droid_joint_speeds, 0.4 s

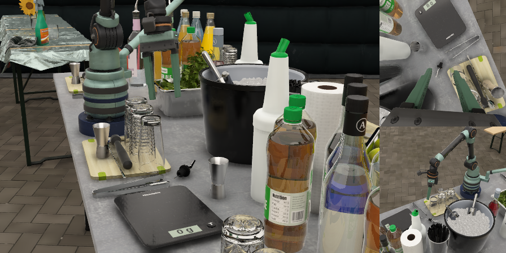R joints 25 6 110 50 -138, 389 -179 211, 22 -10 -97, -90 -40 -16, 50. Camera 1116 -1037 497, -58 76 -31, 79 61 1

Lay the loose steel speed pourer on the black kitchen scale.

[-0.21, 0.68, -0.30, 0.01, 0.49, 0.37]
